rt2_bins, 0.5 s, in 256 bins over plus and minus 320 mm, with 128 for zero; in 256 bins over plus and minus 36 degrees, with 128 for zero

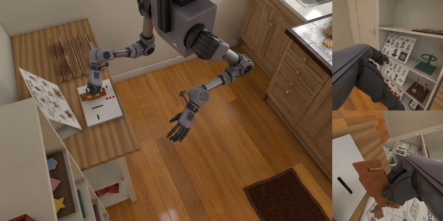R 479 -221 163, 57 -10 -82, 19 98 1, 2, tips 15 39 123, 21 57 125, 5 56 125, -12 43 56, -28 40 50. L 297 300 244, 63 -29 -72, -63 -74 -25, 96, tips 15 12 123, 26 -105 124, 5 -106 125, -16 -106 122, -40 -102 103. Base. Camera 753 881 1425, -35 -47 -81, -80 60 -1

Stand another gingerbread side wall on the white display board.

0 128 129 101 128 129 131 255 128 128 128 128 128 128 128 128 128 128 128 128 128 128 128 128 128 128 128 128 128 0 128 128 128 128 128 128 128 128 128 128 128 128 128 128 128 128 128 128
